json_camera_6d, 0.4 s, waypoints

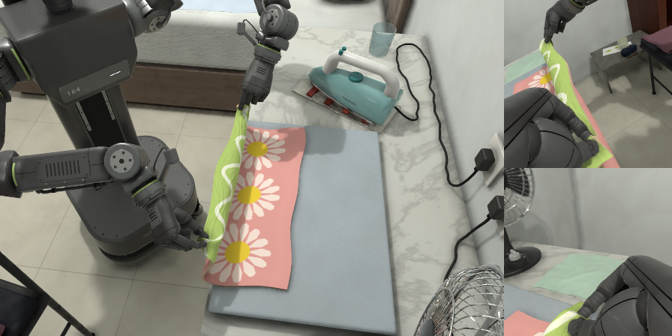R -94 136 749, 73 47 50, -1 74 -67, 0, tips 16 32 104, 14 45 104, 5 38 53, -9 36 47, -18 35 42. L -24 -162 977, -32 53 79, 18 -78 60, 0, tips 14 -45 101, 12 -57 105, 5 -38 53, -8 -36 47, -18 -35 43. Camera 1555, 0 -61 -79
{"right": {"position": [-0.094, 0.136, 0.749], "rotation": [0.687, -0.479, -0.546, -0.013, 0.743, -0.669], "gripper": 0.000, "thumb": [0.016, 0.032, 0.104], "index": [0.014, 0.045, 0.104], "middle": [0.005, 0.038, 0.053], "ring": [-0.009, 0.036, 0.047], "little": [-0.018, 0.035, 0.042]}, "left": {"position": [-0.024, -0.162, 0.977], "rotation": [-0.931, -0.334, -0.149, 0.184, -0.779, 0.599], "gripper": 0.000, "thumb": [0.014, -0.045, 0.101], "index": [0.012, -0.057, 0.105], "middle": [0.005, -0.038, 0.053], "ring": [-0.008, -0.036, 0.047], "little": [-0.018, -0.035, 0.043]}}

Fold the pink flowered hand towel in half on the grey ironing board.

{"right": {"position": [-0.039, 0.163, 0.769], "rotation": [0.673, -0.513, -0.534, -0.017, 0.710, -0.704], "gripper": 0.000, "thumb": [0.018, 0.068, 0.082], "index": [0.021, 0.015, 0.083], "middle": [0.005, 0.038, 0.053], "ring": [-0.009, 0.036, 0.047], "little": [-0.018, 0.035, 0.042]}, "left": {"position": [0.049, -0.134, 0.999], "rotation": [-0.921, -0.342, -0.186, 0.169, -0.782, 0.601], "gripper": 0.000, "thumb": [0.018, -0.070, 0.082], "index": [0.019, -0.023, 0.087], "middle": [0.005, -0.037, 0.053], "ring": [-0.009, -0.036, 0.047], "little": [-0.018, -0.034, 0.044]}}
